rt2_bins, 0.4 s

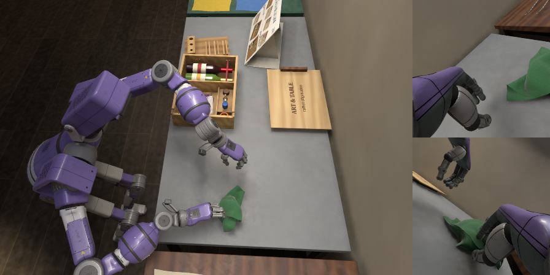R 608 -188 30, 61 19 -77, 73 23 64, 22, tips 15 28 124, 21 65 125, 4 66 125, -12 66 122. L 660 -3 100, 0 0 -100, -98 18 0, 30, tips 15 -25 124, 21 -69 125, 4 -70 125, -13 -70 122. Base. Camera 656 -617 1202, -9 56 -83, 99 9 -4

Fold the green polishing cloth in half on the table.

0 129 129 128 128 128 128 196 128 128 128 128 128 128 128 127 128 128 126 128 128 128 128 128 128 128 176 128 128 128 128 128 128 128 128 128 128 128 128 128 128 128
